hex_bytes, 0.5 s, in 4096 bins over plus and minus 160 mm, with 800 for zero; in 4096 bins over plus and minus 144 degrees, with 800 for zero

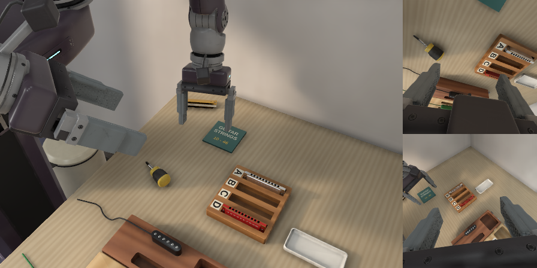R -103 297 328, 73 63 26, 42 -11 -90, 94. L 4 539 587, -3 95 -30, 96 -6 -27, 94. Base. Camera 696, -1 70 71, 100 1 0

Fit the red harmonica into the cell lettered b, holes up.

800804804800800800000781D1EB8D7FB965BA8000800800800
